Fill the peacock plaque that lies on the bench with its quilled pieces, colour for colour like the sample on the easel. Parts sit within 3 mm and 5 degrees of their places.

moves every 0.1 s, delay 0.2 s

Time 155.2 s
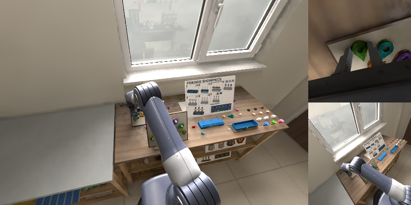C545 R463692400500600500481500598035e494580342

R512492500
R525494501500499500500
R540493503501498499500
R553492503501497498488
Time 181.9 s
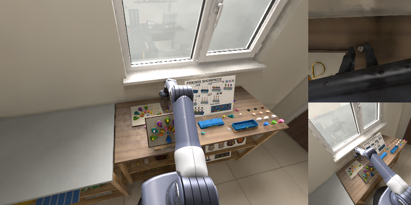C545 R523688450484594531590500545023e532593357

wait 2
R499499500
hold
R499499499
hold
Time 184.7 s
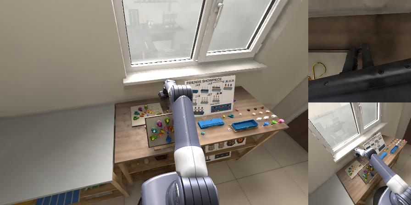C545 R519685447485594531590500544012e529585354

R456495455496500499500
R455498456496500499500
R451500458496500499500
R448500463496499498500
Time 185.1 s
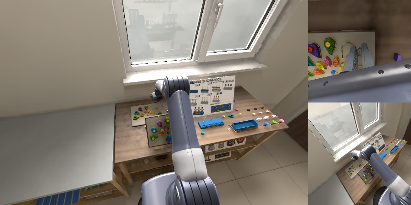C545 R501680429488596526590500544012e518572346

R444500473496500498500
R443501483497500499500
R451504492498500500500
R464507497498500500500
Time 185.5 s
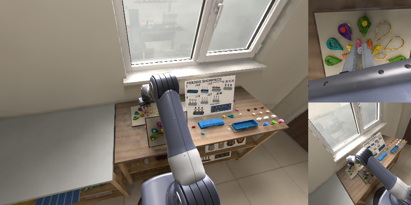C545 R477680416490597521590500544012e504570341

R480508500
R491507500
R499504499
hold
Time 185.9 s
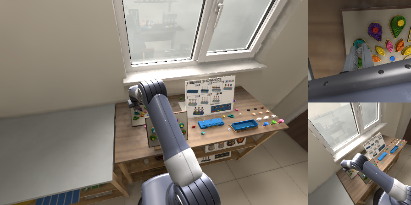C545 R464684415491598518590500544012e498576342

hold
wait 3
R502499500
hold
hold
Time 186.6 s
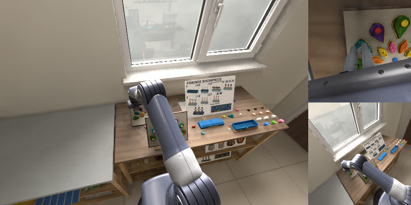C545 R464685414491598519590500544012e498576342

hold
R501502500
R501505500
R500505500
R500503500
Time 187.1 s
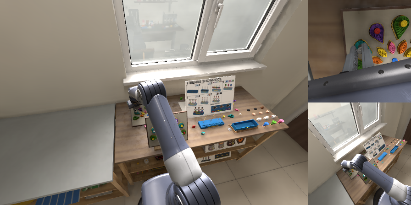C545 R464686415491598518590500544012e498577343

R500502501
R500502501500500500500
R501502500
R501502499
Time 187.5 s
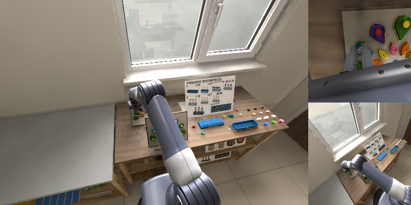C545 R464687415491598518590500544012e498579343

hold
hold
hold
R501499499505500502500
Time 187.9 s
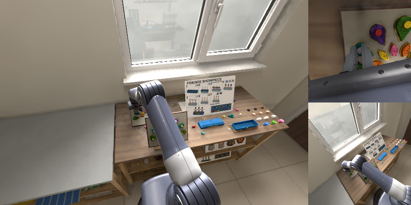C545 R464688415491598518590500544012e498579344

R501499498509500505500
R501500497508500504500
R502503498506500503500
R501504499
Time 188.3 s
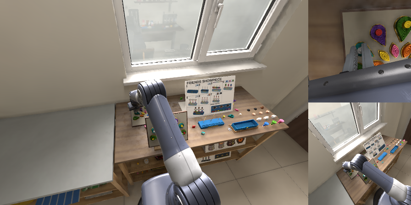C545 R464689415487595527590500544012e499575342

R501502500501500500514
R501501500500500500506
hold
R501499499
